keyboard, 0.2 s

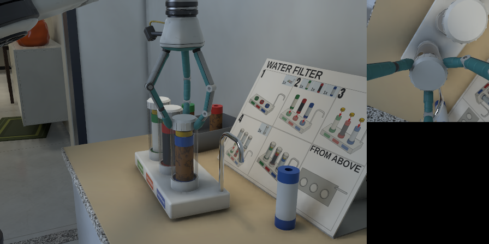R -2 226 753, 1 100 0, 92 -1 38, 47, tips 0 -30 198, 27 15 199, -25 16 199. Base. Camera 409, 0 29 96, 100 1 0

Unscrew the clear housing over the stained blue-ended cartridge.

> q25 x15 index -1 2 0
